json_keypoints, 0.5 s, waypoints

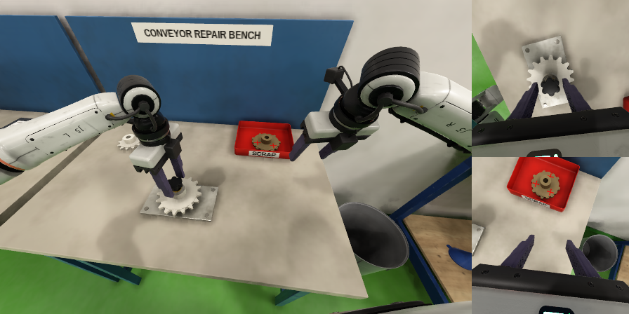R 457 -260 166, 37 -2 -93, -5 -100 0, 76. L 467 118 97, 0 1 -100, 93 -37 0, 58. Base. Head -9 45. Camera 150 -12 497, 70 -10 -71, -15 -99 0
{"right": {"points": [411.8, -257.8, 277.0, 459.2, -212.3, 165.6, 454.2, -308.5, 165.8]}, "left": {"points": [466.4, 116.8, 217.5, 503.0, 103.3, 97.4, 430.2, 132.0, 97.5]}, "base": [0.0, 0.0, 0.000], "head": [-0.149, 0.785]}

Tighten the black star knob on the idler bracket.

{"right": {"points": [411.8, -257.7, 277.0, 459.2, -212.3, 165.6, 454.2, -308.4, 165.8]}, "left": {"points": [466.6, 117.1, 217.2, 490.1, 108.8, 97.2, 443.4, 127.3, 97.3]}}
